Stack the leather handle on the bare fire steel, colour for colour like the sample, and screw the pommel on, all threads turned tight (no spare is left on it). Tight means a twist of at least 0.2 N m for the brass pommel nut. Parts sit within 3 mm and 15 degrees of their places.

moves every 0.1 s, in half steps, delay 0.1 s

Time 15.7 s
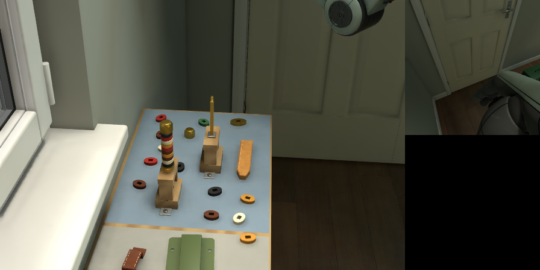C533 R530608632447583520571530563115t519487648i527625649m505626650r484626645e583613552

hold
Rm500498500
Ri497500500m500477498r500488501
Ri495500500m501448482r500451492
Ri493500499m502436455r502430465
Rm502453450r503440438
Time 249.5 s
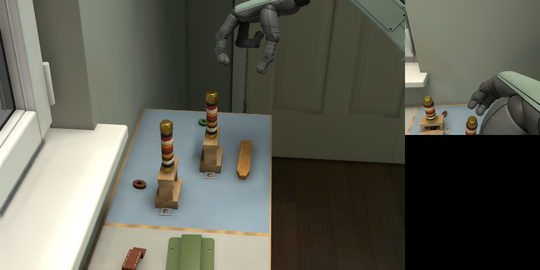C533 R523633530475586456413500549066t520513648i531599650m508598650r487548580e632625506

done
